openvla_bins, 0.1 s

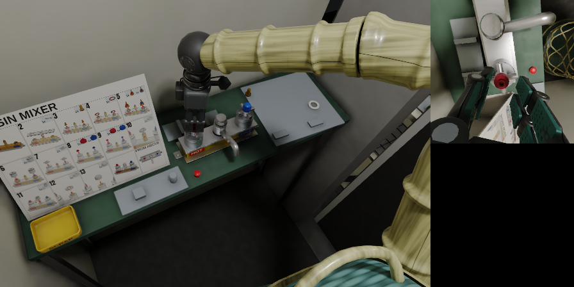R -57 -66 841, -9 54 84, 2 84 -54, 37. Base. Camera 832, 8 -54 -84

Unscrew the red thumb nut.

128 128 128 128 128 128 85 128 128 128
